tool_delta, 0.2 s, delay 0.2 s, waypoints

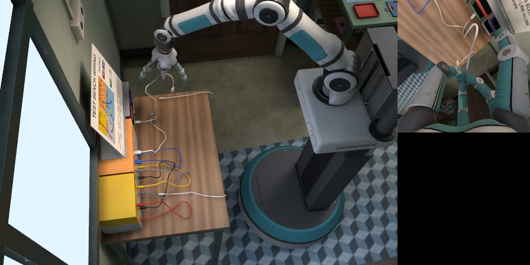R -151 1274 1014, -10 99 3, -1 -3 100, 0, tips 0 -5 134, 89 -29 145, 6 5 136, -6 4 132, -89 -29 145. Base. Camera 2360, 0 87 50, 100 0 0

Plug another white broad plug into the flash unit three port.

R411484542501494519501t500513487i500500500m488488487r508493491l500500500 B500500500
